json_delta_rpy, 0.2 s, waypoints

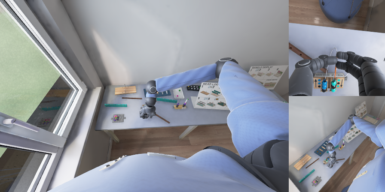R 516 -68 36, 1 8 -100, 1 100 8, 0, tips 0 -10 158, 15 8 160, -15 8 160. Camera 131 -12 844, 61 -5 -79, -9 -100 0

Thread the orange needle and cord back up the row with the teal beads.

{"arm": {"position": {"x": 0.2, "y": 0.4, "z": -3.1}, "rotation": {"roll": 0.0, "pitch": -0.1, "yaw": -0.3}, "thumb": {"thumb_x": 0.0, "thumb_y": 5.0, "thumb_z": -3.1}, "index": {"index_x": 0.0, "index_y": -3.6, "index_z": -2.2}, "middle": {"middle_x": 0.0, "middle_y": -4.7, "middle_z": -2.2}}}
